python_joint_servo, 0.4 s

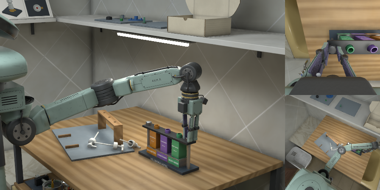R joints 3 104 80 56 -97 -106 118, 771 -334 150, 0 0 -100, -2 100 0, 24. Torso joints 619. Base. Camera -290 -1495 704, 57 79 -24, 81 -59 0
arm.servo_j([0.048, 1.823, 1.405, 0.971, -1.693, -1.850, 2.067])
arm.gripper.move(0.024)
torso.move(0.619)
base.move(0.000, 0.000, 0.000)

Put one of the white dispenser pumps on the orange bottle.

arm.servo_j([0.048, 1.823, 1.405, 0.971, -1.692, -1.849, 2.075])
arm.gripper.move(0.039)
